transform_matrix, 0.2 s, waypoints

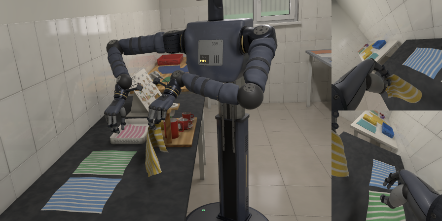R 463 -295 208, 1 9 -100, 100 2 1, 25, tips 15 27 124, 24 67 125, 6 67 125, -10 40 66, -22 39 60. L 487 -76 262, 23 -12 -97, -97 1 -23, 0, tips 16 -42 122, 22 -57 125, 8 -54 123, -10 -43 56, -22 -42 51. Base. Camera 1423 658 706, -77 -55 -31, -56 83 -8
right matrix: -0.024 1.000 0.013 0.463 0.996 0.023 0.087 -0.295 0.087 0.015 -0.996 0.208; gripper: 0.025; thumb: 0.015 0.027 0.124; index: 0.024 0.067 0.125; middle: 0.006 0.067 0.125; ring: -0.010 0.040 0.066; little: -0.022 0.039 0.060
left matrix: -0.040 -0.973 0.229 0.487 -0.993 0.013 -0.117 -0.076 0.111 -0.232 -0.966 0.262; gripper: 0.000; thumb: 0.016 -0.042 0.122; index: 0.022 -0.057 0.125; middle: 0.008 -0.054 0.123; ring: -0.010 -0.043 0.056; little: -0.022 -0.042 0.051
base: 0.000 0.000 0.000

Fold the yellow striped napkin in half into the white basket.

right matrix: 0.028 0.999 0.017 0.455 0.996 -0.029 0.087 -0.317 0.087 0.015 -0.996 0.210; gripper: 0.028; thumb: 0.015 0.025 0.124; index: 0.024 0.069 0.125; middle: 0.006 0.069 0.125; ring: -0.010 0.040 0.065; little: -0.021 0.039 0.059
left matrix: -0.053 -0.969 0.240 0.489 -0.993 0.027 -0.111 -0.098 0.101 -0.244 -0.965 0.266; thumb: 0.019 -0.068 0.109; index: 0.020 -0.040 0.118; middle: 0.005 -0.043 0.117; little: -0.021 -0.042 0.051
